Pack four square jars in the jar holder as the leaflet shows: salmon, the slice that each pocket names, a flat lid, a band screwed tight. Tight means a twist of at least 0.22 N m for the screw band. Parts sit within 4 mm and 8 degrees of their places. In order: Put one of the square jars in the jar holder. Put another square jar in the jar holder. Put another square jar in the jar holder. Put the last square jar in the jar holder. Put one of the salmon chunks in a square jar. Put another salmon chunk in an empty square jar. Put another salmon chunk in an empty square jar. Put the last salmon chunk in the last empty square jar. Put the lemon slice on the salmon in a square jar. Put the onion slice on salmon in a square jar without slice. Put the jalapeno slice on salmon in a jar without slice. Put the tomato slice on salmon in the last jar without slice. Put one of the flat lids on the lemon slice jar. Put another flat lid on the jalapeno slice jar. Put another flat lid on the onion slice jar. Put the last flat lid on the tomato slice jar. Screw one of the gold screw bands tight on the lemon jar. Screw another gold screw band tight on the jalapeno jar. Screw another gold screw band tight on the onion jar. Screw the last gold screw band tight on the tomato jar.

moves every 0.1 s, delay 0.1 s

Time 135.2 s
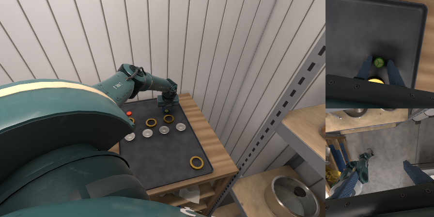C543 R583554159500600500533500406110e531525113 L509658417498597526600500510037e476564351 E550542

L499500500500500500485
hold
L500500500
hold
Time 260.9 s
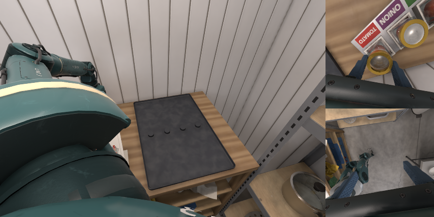C543 R583554159500600500533500406110e531525113 L418637404500600500405500531056e420545338 E550542

L500504500
L500503500
L500502500
hold
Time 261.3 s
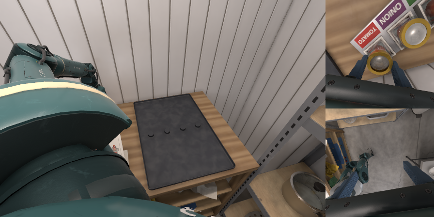C543 R583554159500600500533500406110e531525113 L418638404500600500405500531056e421545339 E550542

hold
L500502500
L500503500
L500503500
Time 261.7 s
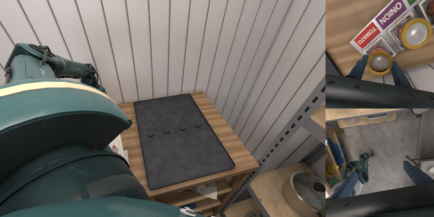C543 R583554159500600500533500406110e531525113 L419639404500600500405500531056e422546339 E550542

L500503500500502500500
L500502500500510500500
L500502500499521500500
L500502501499536500500
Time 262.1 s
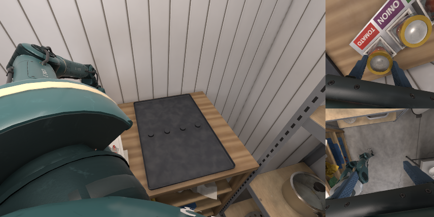C543 R583554159500600500533500406110e531525113 L418640404500600500409500541056e422546340 E550542

L500502501500548500500
L500502501500553500500
L500502501500554500500
L500502501500554500500
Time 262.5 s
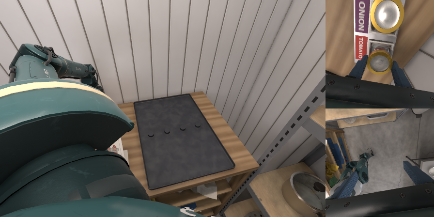C543 R583554159500600500533500406110e531525113 L418640404500600499458501591056e423546340 E550542

L501502501500555500500
L501502501500555500500
L501502501500554500500
L501502501500554500500
